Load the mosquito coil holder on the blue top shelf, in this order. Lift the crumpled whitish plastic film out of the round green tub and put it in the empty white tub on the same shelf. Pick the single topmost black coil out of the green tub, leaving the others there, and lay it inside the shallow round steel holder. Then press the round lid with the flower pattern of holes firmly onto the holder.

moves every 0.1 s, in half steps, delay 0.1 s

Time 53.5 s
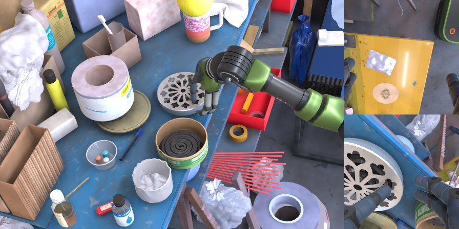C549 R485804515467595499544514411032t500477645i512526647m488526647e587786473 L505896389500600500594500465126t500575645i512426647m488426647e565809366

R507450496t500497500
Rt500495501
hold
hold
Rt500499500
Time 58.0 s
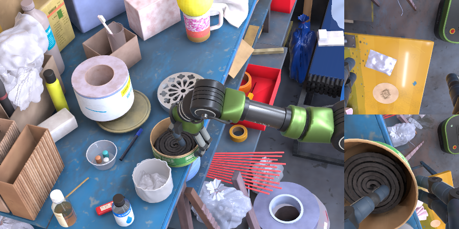C549 R478804479501600500583499444036t500473646i512526647m488526647e577770458 L505896389500600500594500465126t500575645i512426647m488426647e565809366

R472496516
R481496511e482362507 Le491490505
R494496505e487390506
Re495436504
hold
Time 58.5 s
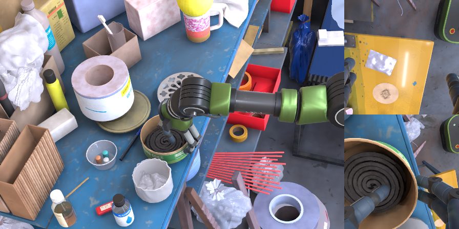C549 R472804482500600500582500443036t500473646i512527647m488526647e573748459 L505896389500600500594499465126t500575645i512426647m488426647e565809366

hold
hold
hold
hold
R514486498t500496500i500503500m500504500e498536501
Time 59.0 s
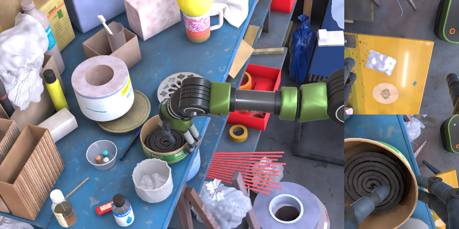C549 R472804482500600500582500443036t500473646i512527647m488526647e573745459 L505896389500600500594500465126t500575645i512426647m488426647e565809366

R519470497t500487500i500513500m500512500e503556500 Le494498502
R525452495t500481500i500520500m500519500
R532440494i500515500m500515500
R539434493
R543430495500502500500
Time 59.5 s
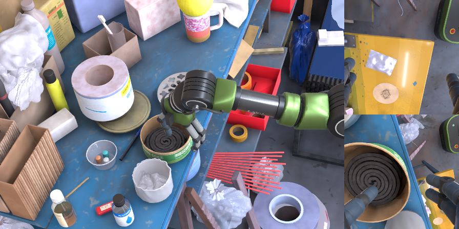C549 R474796481500600500582500443072t500455646i512544647m488543647e574757459 L505896389500600500594500465126t500575645i512426647m488426647e565810366

R550434497
R551438499
R548448499
R540456501
R527472501
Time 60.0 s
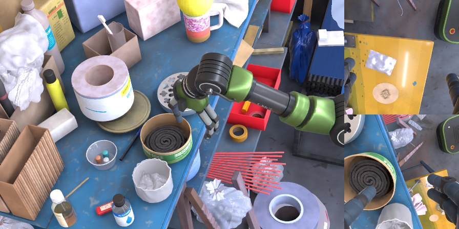C549 R484784481499600500582501442075t500453646i512545647m488545647e576766459 L505896389500600500594500465126t500575645i512426647m488426647e565809366

R516484500
hold
hold
hold
hold
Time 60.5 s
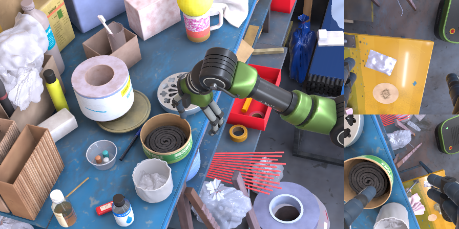C549 R486781481500600500582500442075t500453646i512545647m488545647e576767459 L505896389500600500594500465126t500575645i512426647m488426647e565809366

hold
hold
hold
hold
hold
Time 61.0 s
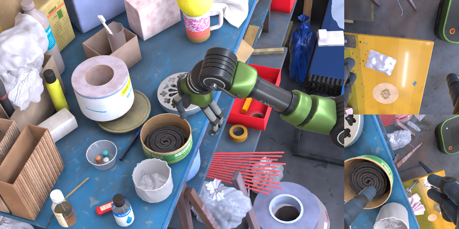C549 R486781481500600500582500442075t500453646i512545647m488545647e576767459 L505896389500600500594500465126t500575645i512426647m488426647e565809366

hold
hold
hold
hold
hold
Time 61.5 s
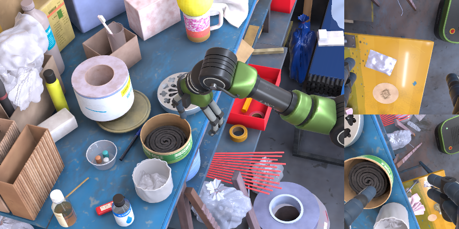C549 R486781481500600500582500442075t500453646i512545647m488545647e576767459 L505896389500600500594500465126t500575645i512426647m488426647e565809366

hold
hold
hold
hold
hold
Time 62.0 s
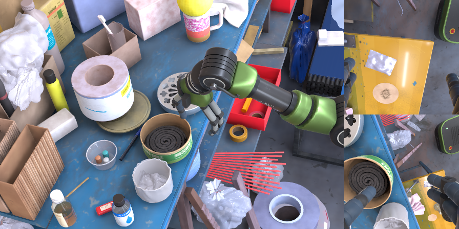C549 R486781481500600500582500442075t500453646i512545647m488545647e576767459 L505896389500600500594500465126t500575645i512426647m488426647e565809366

done
